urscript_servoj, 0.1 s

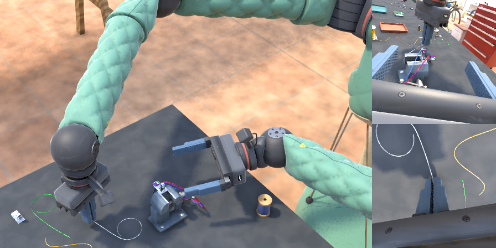R joints 105 35 -111 71 -75 83 112, 971 -290 833, 0 0 -100, 98 19 0, 2. L joints 94 22 -101 115 1 -59 -82, 783 -191 904, 83 -54 -11, -54 -84 0, 110. Torso joints 442. Camera 1305 328 1724, -52 -51 -68, -70 71 0
servoj([1.8376, 0.6117, -1.9325, 1.2317, -1.3007, 1.4400, 1.9478]) # right
rq_move(250) # right
servoj([1.6452, 0.3916, -1.7618, 2.0104, 0.0090, -1.0295, -1.4354]) # left
rq_move(0) # left
set_torso([0.442])

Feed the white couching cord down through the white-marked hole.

servoj([1.8705, 0.6004, -1.9959, 1.2322, -1.2572, 1.4089, 1.9390]) # right
rq_move(242) # right
servoj([1.6444, 0.3919, -1.7620, 2.0107, 0.0077, -1.0296, -1.4350]) # left
